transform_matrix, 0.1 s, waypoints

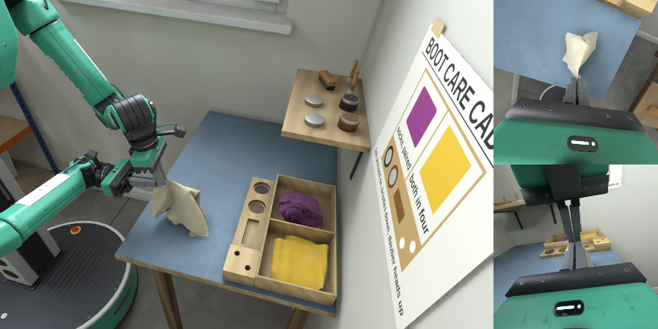R 517 51 150, 100 5 9, 5 -100 1, 3. L 542 54 163, 19 4 -98, 16 -99 -1, 2. Base. Camera 860 -443 731, -13 74 -66, 97 24 7
right matrix: -0.087 0.047 0.995 0.517 0.009 -0.999 0.048 0.051 0.996 0.013 0.086 0.150; gripper: 0.003
left matrix: 0.970 0.155 0.188 0.542 0.151 -0.988 0.037 0.054 0.192 -0.007 -0.981 0.163; gripper: 0.002
base: 0.000 0.000 0.000

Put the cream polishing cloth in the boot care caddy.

right matrix: -0.088 0.046 0.995 0.516 0.007 -0.999 0.047 0.051 0.996 0.011 0.087 0.150; gripper: 0.000
left matrix: 0.973 0.148 0.180 0.542 0.144 -0.989 0.036 0.054 0.183 -0.009 -0.983 0.163; gripper: 0.018
